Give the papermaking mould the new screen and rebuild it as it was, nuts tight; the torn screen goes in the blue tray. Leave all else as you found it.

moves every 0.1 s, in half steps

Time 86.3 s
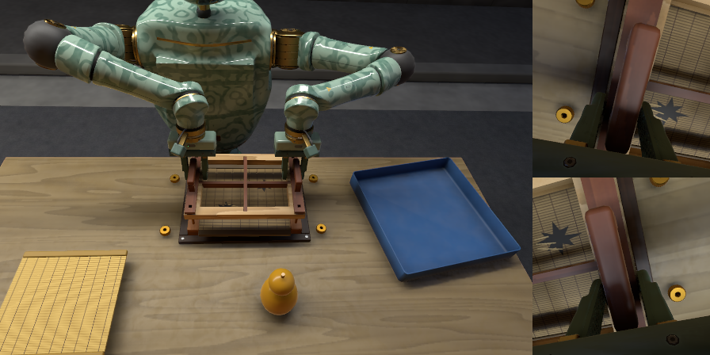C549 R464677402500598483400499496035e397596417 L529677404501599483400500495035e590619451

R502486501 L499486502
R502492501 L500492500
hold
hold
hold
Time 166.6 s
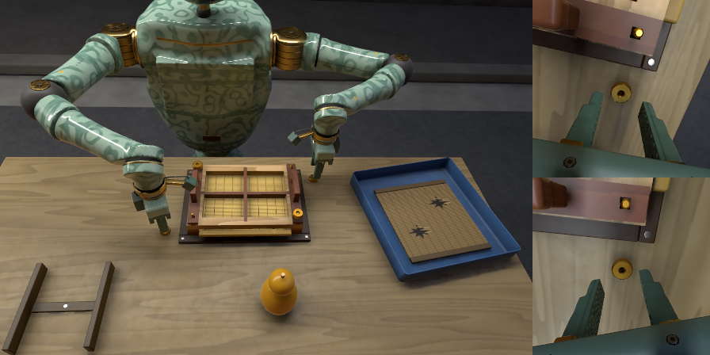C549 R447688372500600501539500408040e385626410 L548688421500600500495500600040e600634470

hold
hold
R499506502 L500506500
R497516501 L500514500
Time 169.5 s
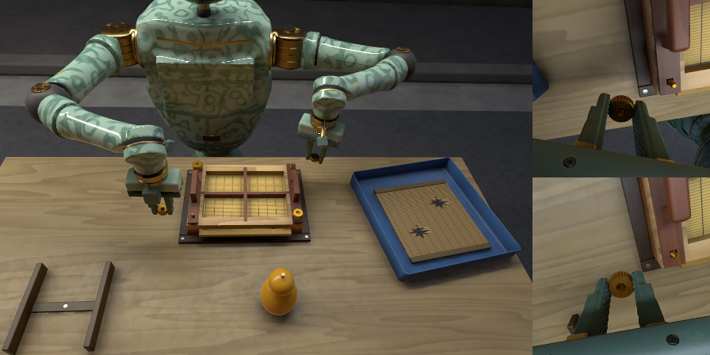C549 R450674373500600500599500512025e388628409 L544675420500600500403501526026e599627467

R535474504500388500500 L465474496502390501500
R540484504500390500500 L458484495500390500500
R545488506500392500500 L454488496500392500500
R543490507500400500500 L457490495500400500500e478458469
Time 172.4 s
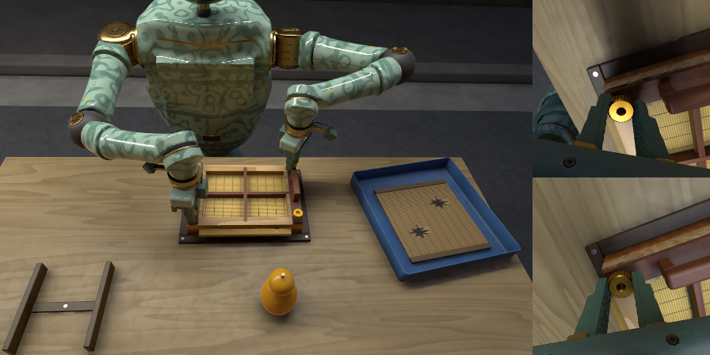C549 R466681375500600500507500600025e404645408 L530681418501600500453500412026e592620453

R497510501499514502500 L499508502500514500500
R497508501497546501500 L499506502500546500500
R497508501500580500500 L499504502500580500500
R497508501500602500500 L499504502500600500500
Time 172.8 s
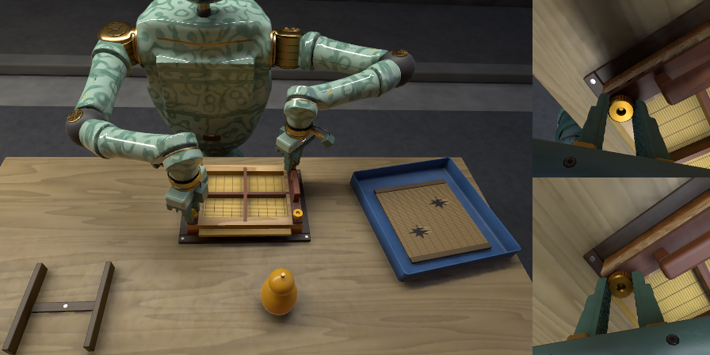C549 R466681375500600500531500595024e403642407 L529682418500600500433500426026e592622453

R497508501500610500500 L499504502500610500500
R497508501500614500500 L499504502500616500500
R497508501500616500500 L499504502500616500500
R499508502500618500500 L499504502500616500500
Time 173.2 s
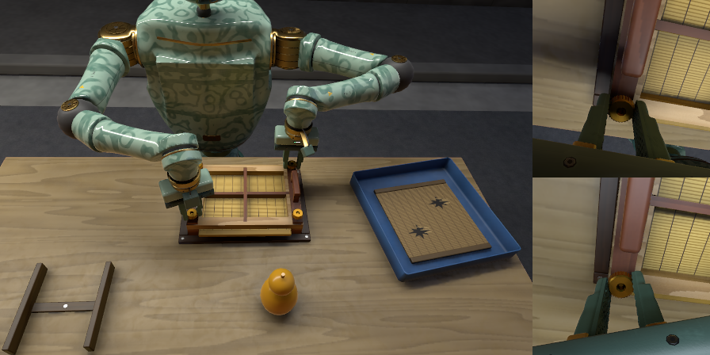C549 R466681375500600500591500541024e401635407 L529682418500600500400500499026e592626453

R499508502500616500500 L499504502500616500500
R499508502500616500500 L498504504499616502500
R499508502500616500500 L498504504499616502500
R499506502500616500500 L499504502499616502500
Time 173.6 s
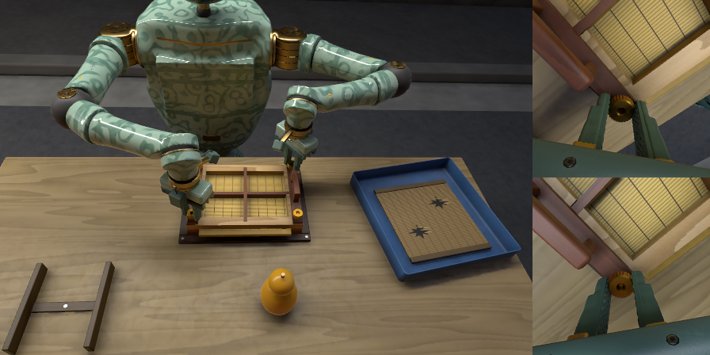C549 R466681375500600500585500447024e400628407 L529682418500600500444500583026e593630452

R499506502500616500500 L499504502499616502500
R499506502500616500500 L499504502499616502500
R499506502501616498500 L499504502499616502500
R500506500501616498500 L498502504499616502500
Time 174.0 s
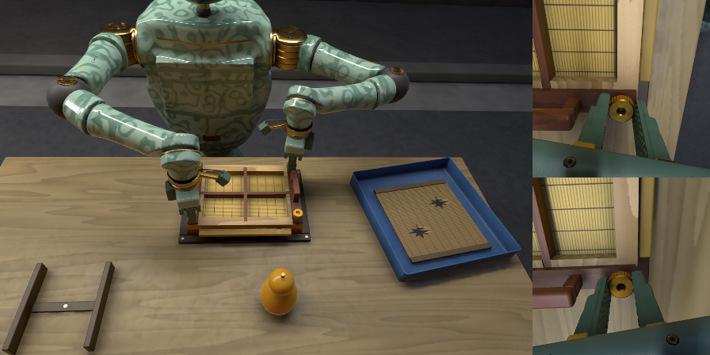C549 R465682375500600500514500401024e401621408 L529682418501600500527500596026e592634452

R500506500501616498500 L498502504499616502500
R500506500500616500500 L499502502499616502500
R500506500500616500500 L499502502499616502500
R500506500501616498500e511462509 L499502502499616502500
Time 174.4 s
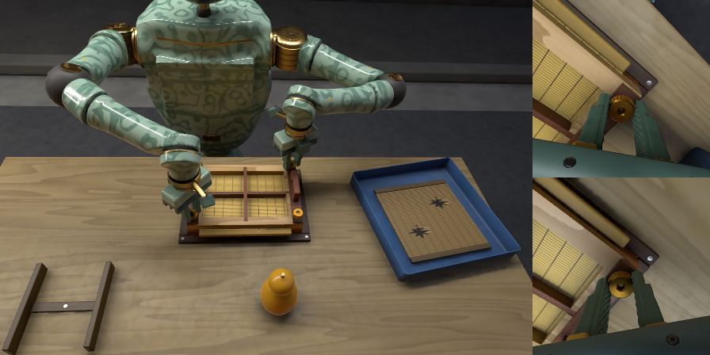C549 R465682375500600500434500425024e403614409 L529682419501600500591499541026e592639452

R500506500501618498500 L499502502501616503500
R500506500500618500500 L499502502501616503500
R500504500498618499500e504484506 L499502502501618503500
R498504499499616497500e500496500 L499502502501618503500
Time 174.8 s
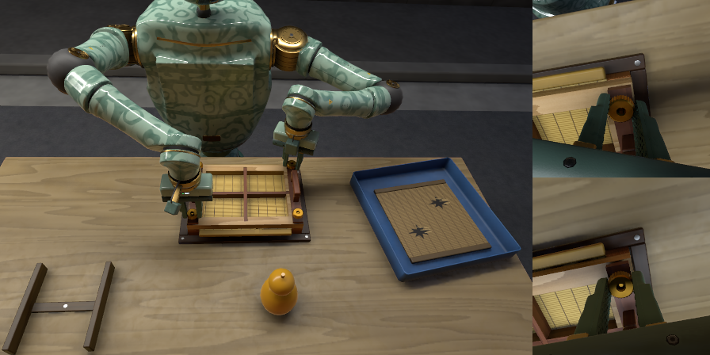C549 R466682375499600500400499504024e406607411 L529682419501600500590499456026e591644451

R498504499499616497500e496502498 L499502502501616503500
R498504499499616497500e494504498 L499502502501614503500
R498504499499612497500 L499502502501610503500e495520502
R498504499499592497500 L499502502501590503500
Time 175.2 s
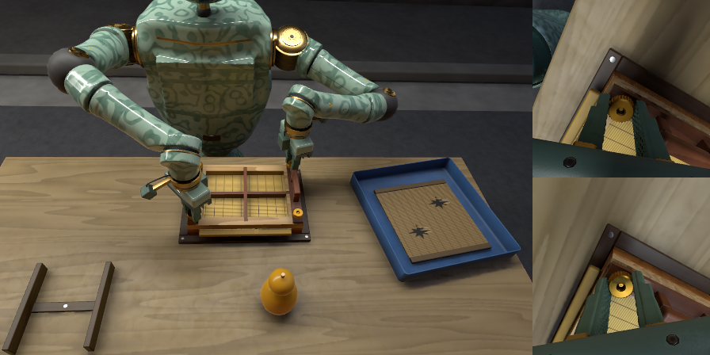C549 R466682375499600500437499578024e407606412 L529682419501600500526499403026e590649451

R498504499498566499514 L499502502501564503512
R498504499498536499500 L499502502501534503500
L499502502501512503500
hold
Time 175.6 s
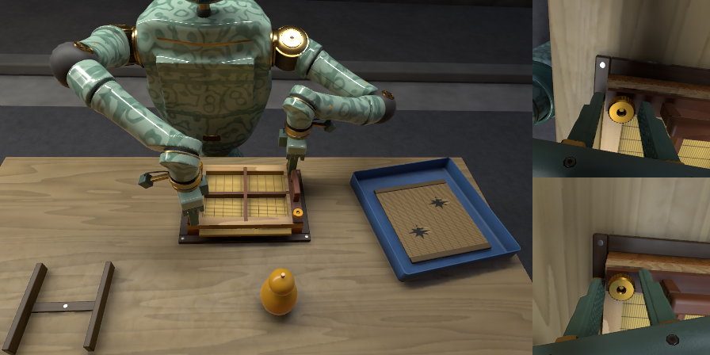C549 R465682375499600500464500593038e408604413 L529683419500600500495500400038e589651451

hold
hold
R499500502500474500500 L500500500500474500500
R499500502500446500500 L499500502501446498500
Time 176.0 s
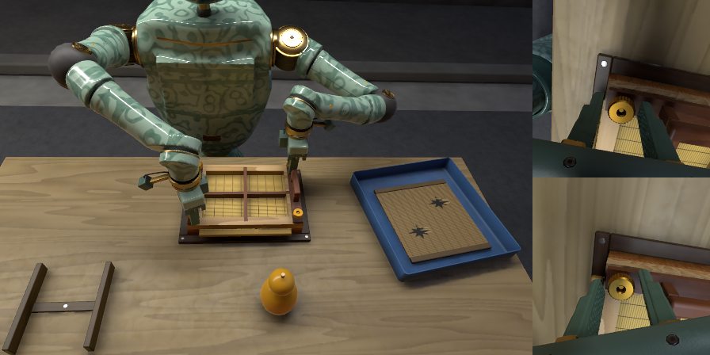C549 R465682375500600500452500588038e407605412 L529683419500600500509500400038e589651451

R499500502500418500500 L497498501501416498500
R499500502500394500500 L498498499500394500500
R500500500500384500500 L500498500502386501500
R500500500500382500500 L499498502502382501500
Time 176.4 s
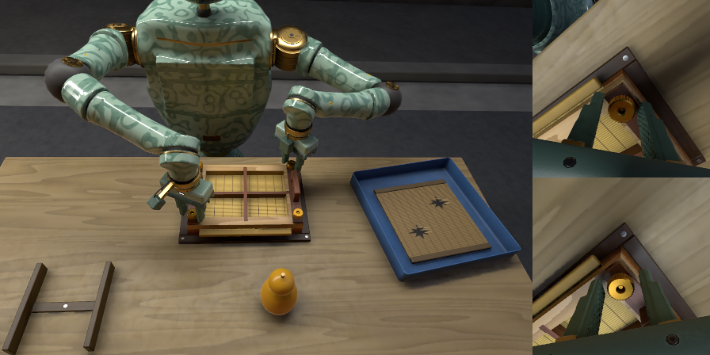C549 R466682375500600500404500527038e403612410 L529682419500600501577500437038e591645451

R500500500499382502500 L500500500500380500500
R499500502499384502500 L500500500500382500500
R499500502500382500500 L499498502500382500500
R500500500500382500500 L499498502501382498500e501482498
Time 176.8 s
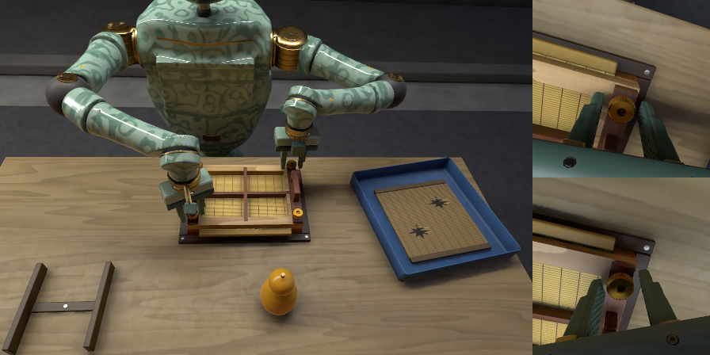C549 R466682375500600500419500441038e401620408 L529682419500600500598500522038e592639452

R500500500500384500500 L500498500503384499500
R499500502500382500500 L500500500502382501500
R499498502498382499500 L500500500500382500500
R499500502497382501500 L499498502501382498500
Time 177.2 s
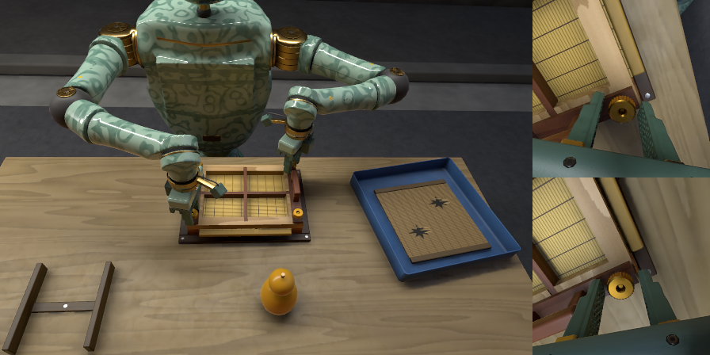C549 R466682375501600500496500400038e400628407 L529682418500600500544500590038e593635452

R499500502499382502500 L499498502501382498500
R500500500500382500500 L500498500500382500500
R500500500500384500500 L500498500500382500500
R499500502499382502500 L499500502502382501500
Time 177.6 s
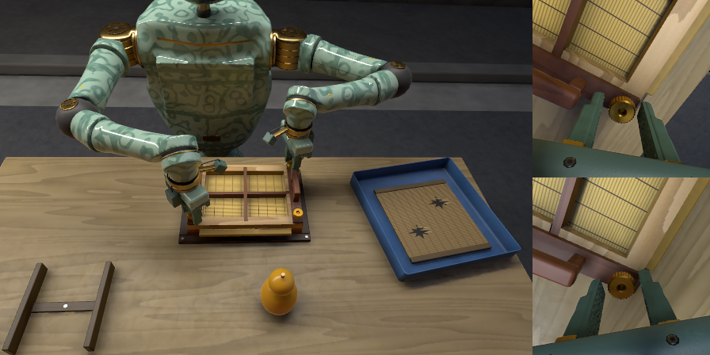C549 R466682375500600501567500426038e401636407 L529682418500600499468501595038e593630453

R499500502497382501500 L499500502502382501500
R501500503500382500500 L502498501500382500500
R501500503500382500500 L500498500500382500500
R500500500500382500500 L499498502502382501500
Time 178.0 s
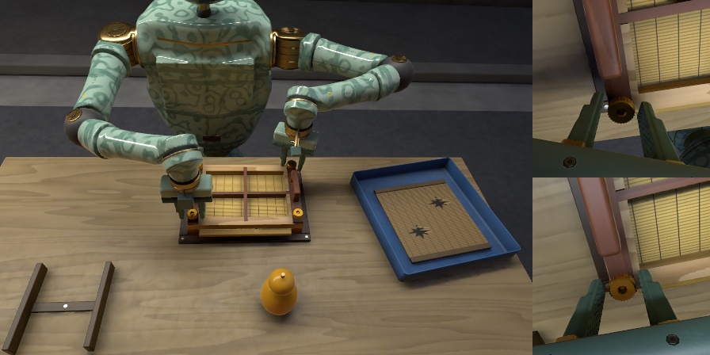C549 R466682375500600500598500518038e402642408 L529682418500600500403500523038e593626453

R500500500500382500500 L499498502502382501500
R499500502500382500500 L500500500501380498500
R499498502498382499500e507522503 L500500500501382498500
R500498500498386499500e504508502 L500498500500388500500
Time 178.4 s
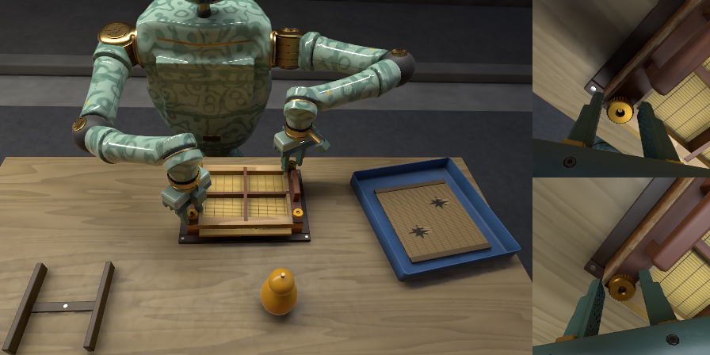C549 R466682375500600500556500583038e405648408 L529682418501600500415501447038e592621453

R500500500499408502500 L499498502500408500500
R499500502499434502474 L499498502500432500474
R499500502500464500500 L500500500500464500500
L500500500
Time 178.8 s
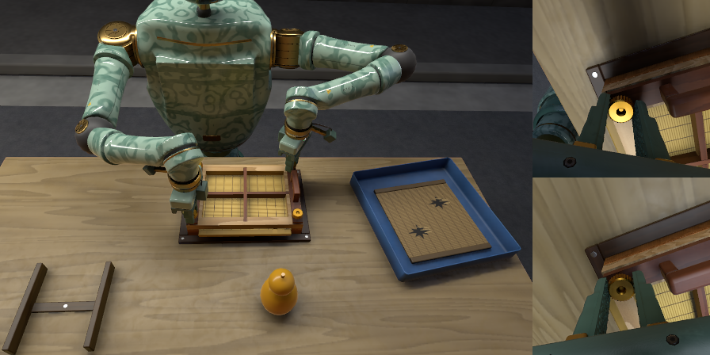C549 R466682375500600500507500600026e406650409 L529682418500600500453500412026e592619453

hold
L500500500500500500500
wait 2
R501500503500524500500 L500500500500526500500
R501500503500554500500 L500500500499554502500
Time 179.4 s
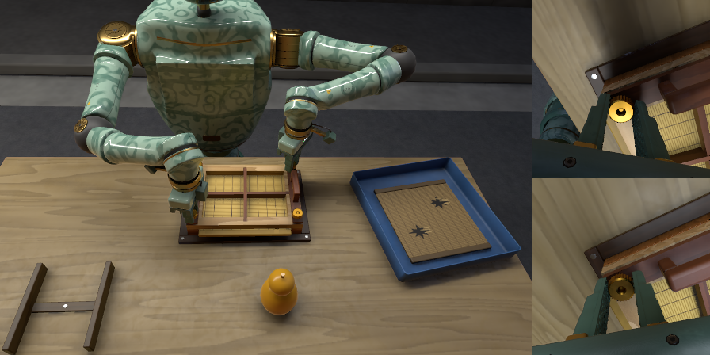C549 R466682375499600500520500598026e405649409 L529682418500600500442500418026e592619453

R501498503501584498500 L499500502499582502500
R502498501501606498500 L499500502499606502500
R500498500501616498500 L499500502499618502500
R499498502501618498500 L499500502499618502500
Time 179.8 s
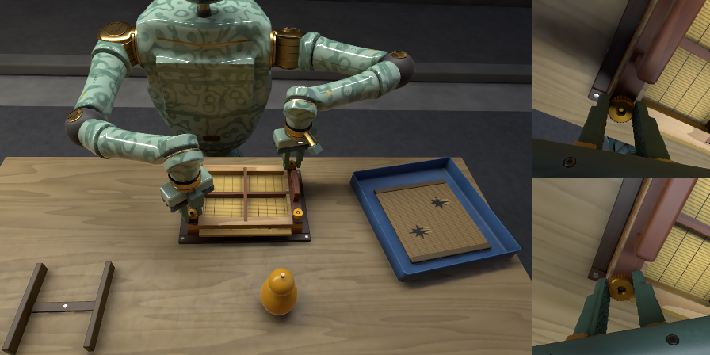C549 R466682375499600500584501554026e403643408 L529682418501600500401501484026e592623453

R499498502499618497500 L499500502499618502500
R500498500499618497500 L499500502499618502500
R498498499499618497500 L499500502499618502500
R498498499498618499500 L499500502499618502500
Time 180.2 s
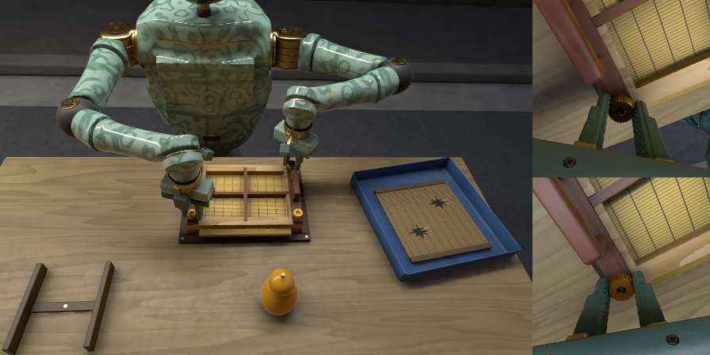C549 R466682375499600501595501468026e401635407 L529682418501600500426501568026e592627452

R498498499498618499500 L499500502499618502500
R498498499498618499500 L499500502501618503500
R498498499498618499500 L499500502501620503500
R497498501498618499500 L499500502501620503500
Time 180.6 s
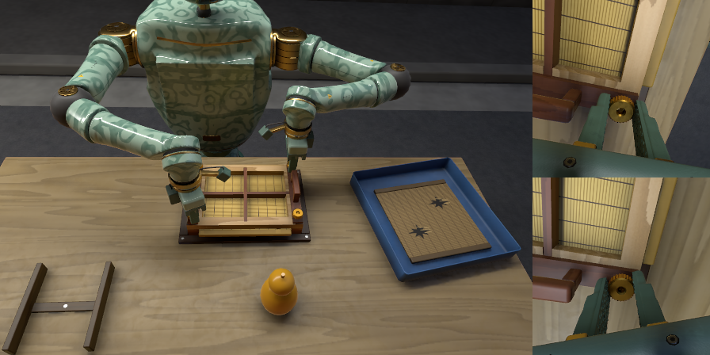C549 R466682375500600501533501406026e401627407 L529682418501600499507501600026e592631452

R497498501498618499500 L499500502501618503500
R497498501498618499500 L499500502501618503500
R499498502498616499500 L498500504501616503500
R499498502498618499500 L498500504501616503500
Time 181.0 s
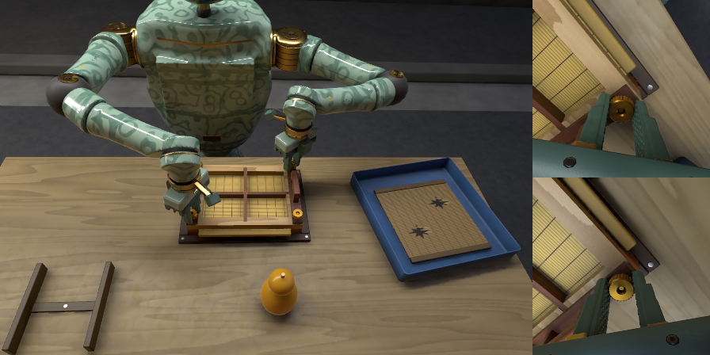C549 R466683375500600501457501410026e401620408 L529682418501600499576500566026e592636452

R499498502498618499500 L498500504501618503500
R499498502500618500500 L498500504501620503500
R498498504500618500500 L498500504501620503500
R500498504500618500500 L498500504499618502500
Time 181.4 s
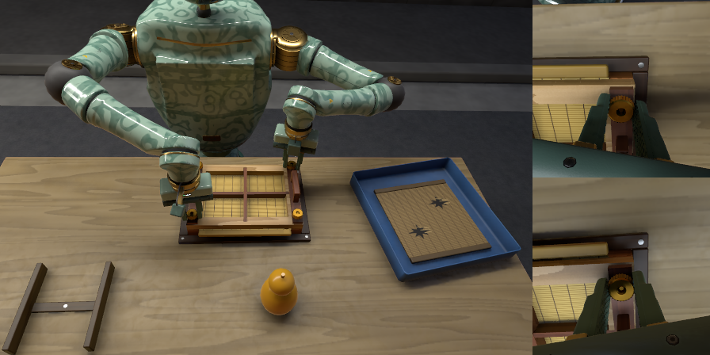C549 R465683375500600500401500489026e403613410 L529682418500600500596500470026e592641452

R500498504500618500500 L498500504499618502500
R500498504500618500500e512476507 L499500502499618502500
R500498504500616500500e505488504 L497500501499618502500
R500498504500614500500 L497500501499614502500e491536496
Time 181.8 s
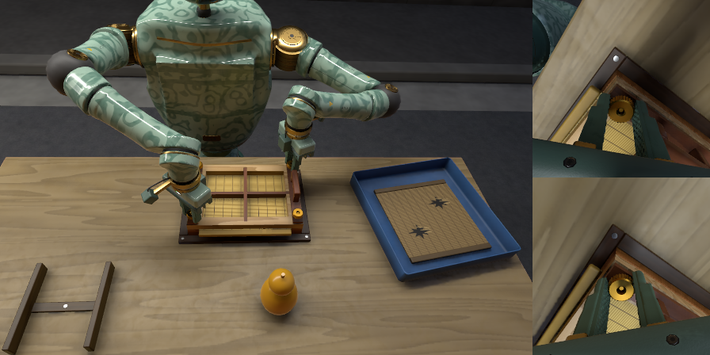C549 R465683375500600500429500571026e405608411 L530682419501600500537500407026e591646451

R501498503500592500500 L497500501499592502500
R501498503500566500512 L497500501499568502512
R501496503500536500500 L497500501499536502500
L499500502499512502500
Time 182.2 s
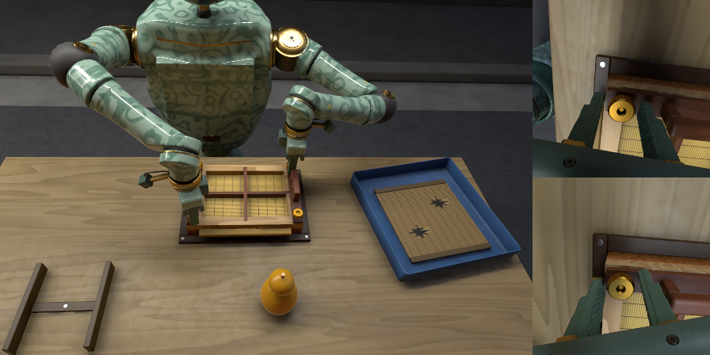C549 R465682375499600500465500594038e408604413 L529682419500600500495500400038e589651451

hold
hold
hold
R499500502500476500500 L500500500500474500500
R499500502500446500500 L500500500501446498500
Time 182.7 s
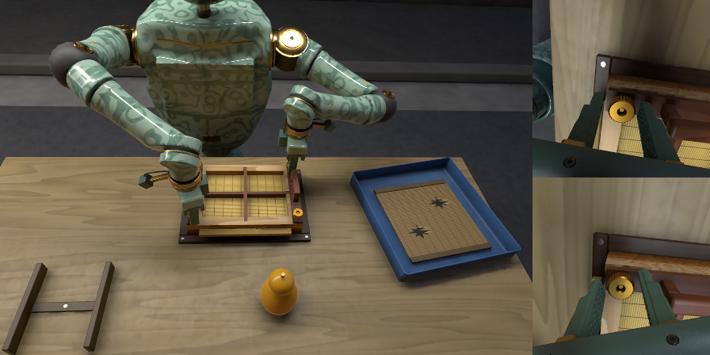C549 R465682375499600500458500591038e407605412 L529683419500600500503500400038e590650451

R499500502500416500500 L500498500503416499500
R498500499500394500500 L498498499500394500500
R498500499498384499500 L497498501500384500500
R500500500498382499500 L499498502500382500500
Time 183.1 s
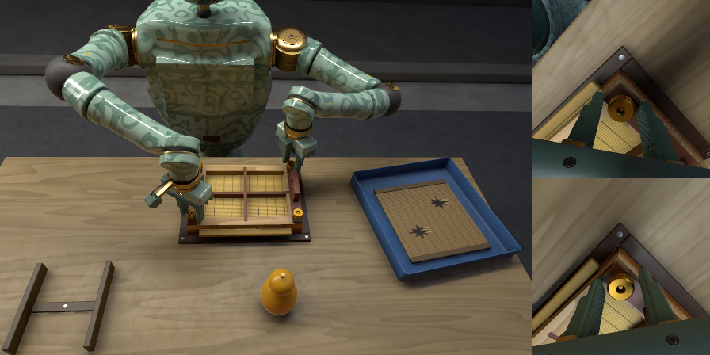C549 R465683375500600500407500538038e403612410 L529683419500600500570500428038e591644451

R499500502499382502500 L500498500500382500500
R499500502499382502500 L499500502502382501500e505482504
R500498500500382500500 L500500500503380499500
R500498500500382500500 L499500502501380498500
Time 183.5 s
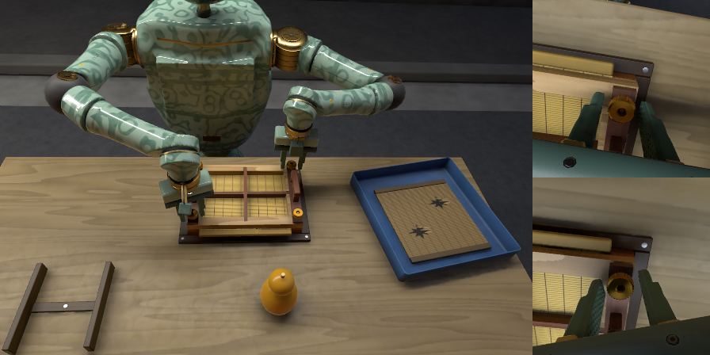C549 R465682375501600500413500451038e401620408 L529683418500600500600500510038e592639452

R499500502499382502500 L500498500501382498500
R499500502499382502500 L502498501500384500500
R499500502500382500500 L502498501500382500500
R500500500500382500500 L499498502500380500500
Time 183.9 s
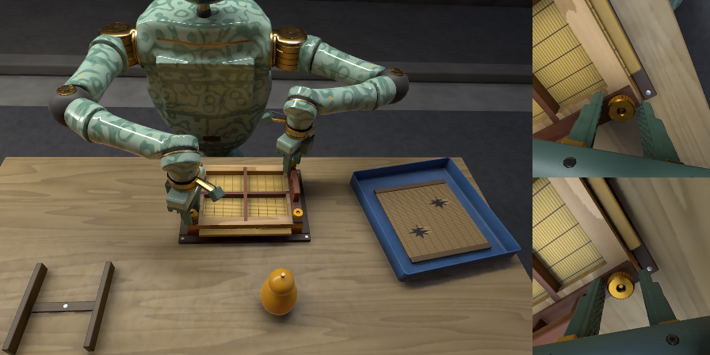C549 R466682375500600501484501401038e400628407 L530683418500600500554500584038e593634452

R500500500498382499500 L497498501500382500500
R499500502498382499500 L499500502502382501500
R499500502499384502500 L500500500502382501500
R499500502499382502500 L500498500501382498500
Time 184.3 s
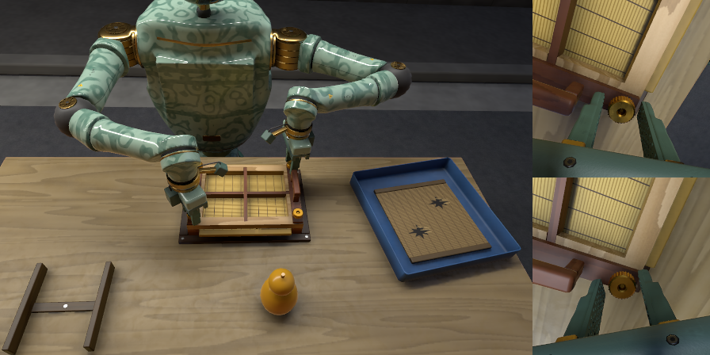C549 R465682375500600501567500426038e401636407 L529683418500600500467500595038e593630453

R499500502500382500500 L500498500501382498500
R499500502498382499500 L500498500502382501500
R502500501498382499500 L499500502502382501500
R502500501499382502500 L499500502500382500500
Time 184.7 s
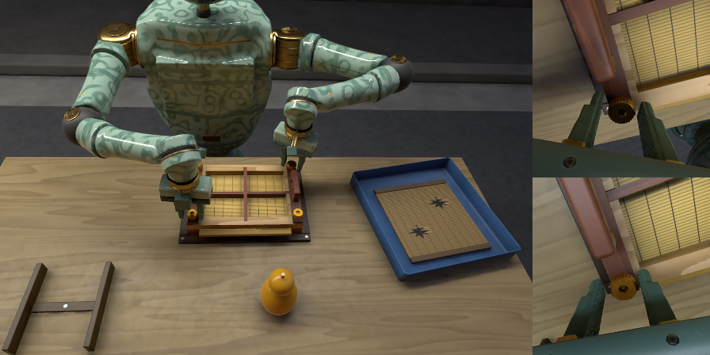C549 R466683375500600500600500507038e402643408 L529683418500600500406500533038e592625453

R500500500499382502500 L499498502500382500500
R499500502500380500500e515536506 L500498500500380500500
R499498502500382500500e508526506 L500500500501382498500
R500500500500386500500e502506501 L500500500502386501500
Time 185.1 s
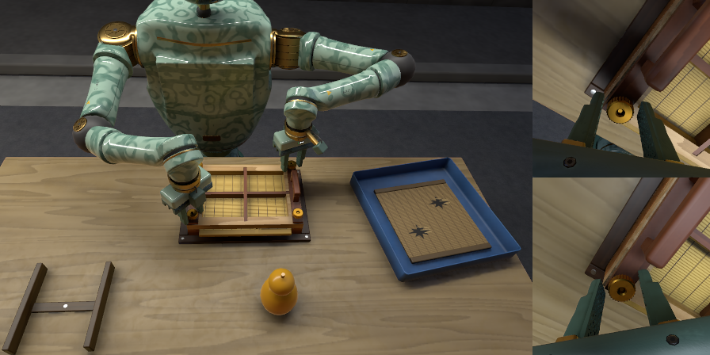C549 R466682375500600500556500583038e405649409 L529683418500600500415500447038e592621453

R500500500500408500500 L499498502500406500500
R499498502500434500474 L501498503500432500474
R499498502500464500500 L499498502500466500500
L500500500500490500500
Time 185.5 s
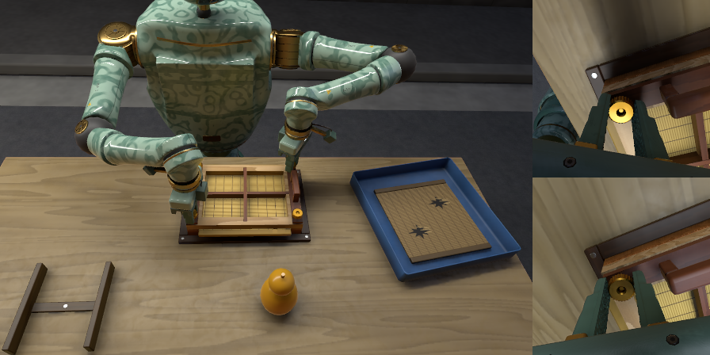C549 R465682375500600500509500600026e405650409 L529683418500600500452500412025e592619453

hold
L500500500500500500500
hold
hold
R501500503500524500500 L500500500500524500500
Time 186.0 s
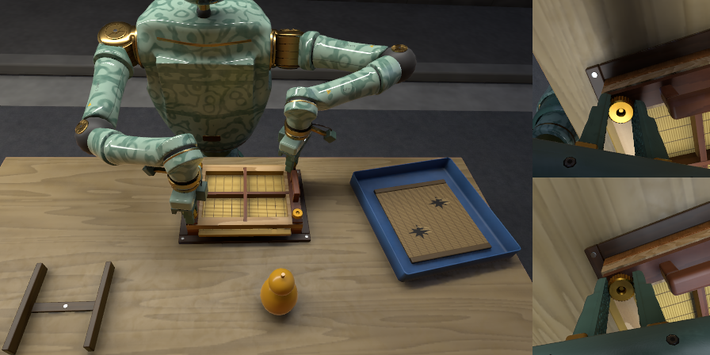C549 R465682375500600500510500600026e406650409 L529683418500600500452500412025e592619453

R501500503500554500500 L499500502500554500500
R501500503500584500500 L499500502500584500500
R499500502500606500500 L499500502499606502500
R499500502500616500500 L499500502499616502500
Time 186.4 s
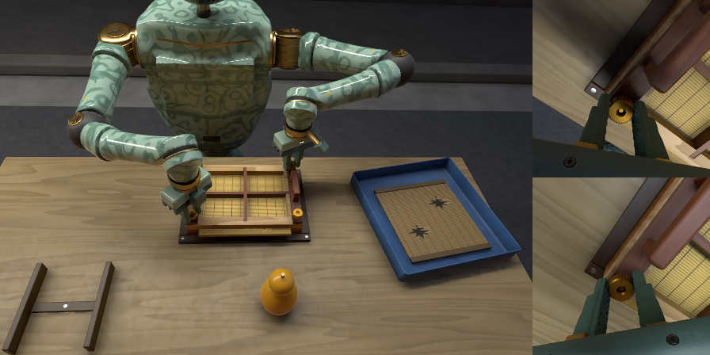C549 R466683375500600500570500571026e403645408 L529683418501600500407501463025e592622453

R500500500500618500500 L499500502499618502500
R500498500500618500500 L499500502499618502500
R498498499500618500500 L499500502499620502500
R498498499500618500500 L499500502499618502500
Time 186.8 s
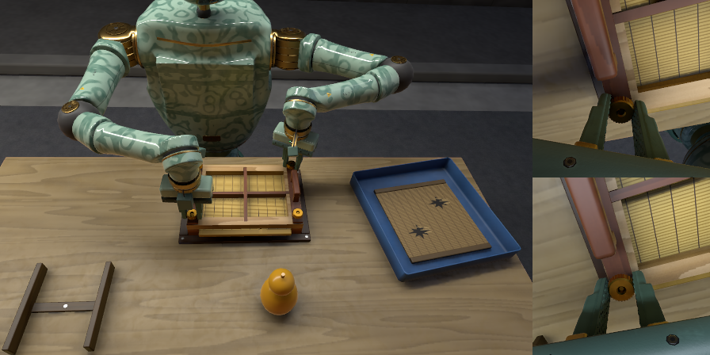C549 R466683375500600501599500490026e401637407 L529683418501600500413501550025e592626452

R498498499500618500500 L499500502499618502500
R498498499500618500500 L500500500499618502500
R497498501500620500500 L502500501499618502500
R497498501500618500500 L501500503501618503500
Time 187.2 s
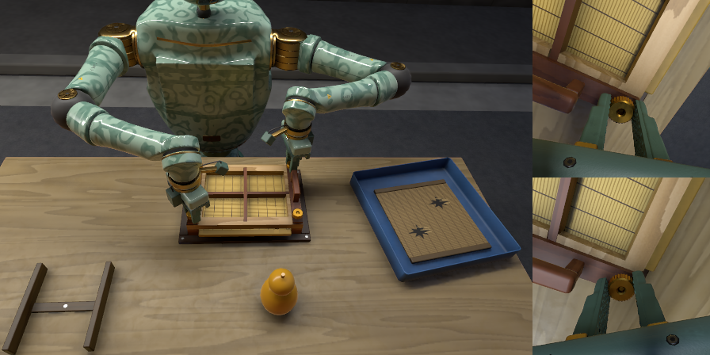C549 R466683375500600501553500415026e400629407 L529683418501600500484500599025e592630452

R497498501500618500500 L501500503501618503500
R497498501500618500500 L501500503501618503500
R497498501500618500500 L501500503501620503500
R499498502501618498500 L501500503501618503500
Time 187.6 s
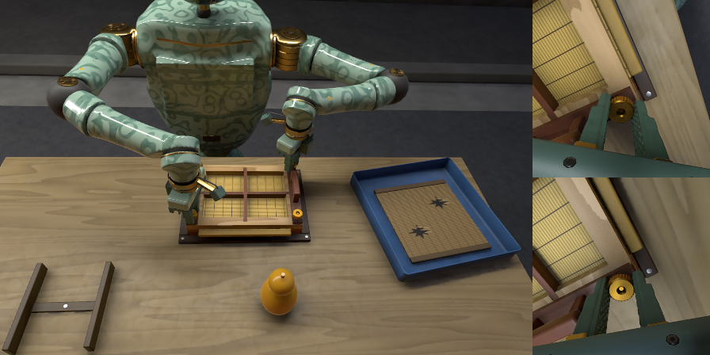C549 R466683375500600500478500402026e401622408 L529683418501600500559500581025e592635452

R499498502501618498500 L499500502501618503500
R499498502501616498500 L498500504501618503500
R498498504501618498500 L498500504501620503500
R498498504501618498500 L498500504501618503500
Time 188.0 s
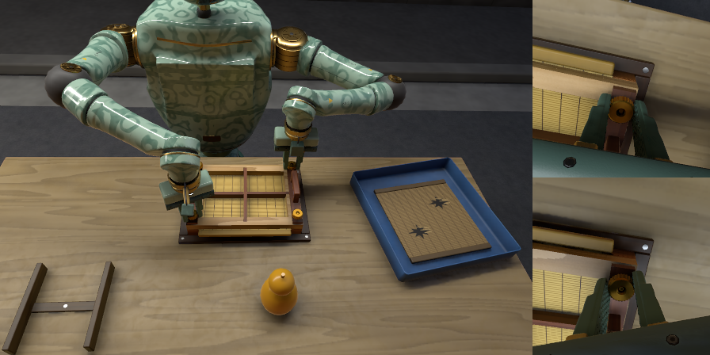C549 R465683375500600500405500467026e402615409 L529683418501600499600499492025e592639452

R500498504501618498500 L498500504501618503500
R500498504501616498500 L498500504501618503500
R500498504499616497500e510476507 L498500504501618503500
R500498504499618497500e501490503 L497500503501618503500
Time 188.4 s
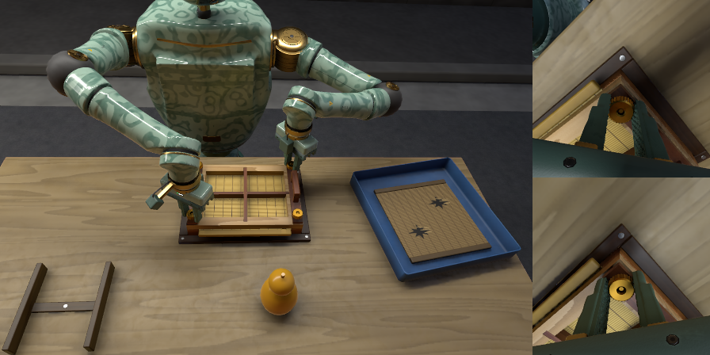C549 R465683375499600500416499554026e405608411 L530683418501600500556499417025e591645451

R500498504499614497500 L497500503501612503500
R501498503499592497500 L497500503501592503500
R501498503499566497512 L497500503501566503514
R501498503499534497500 L497500503502536501500
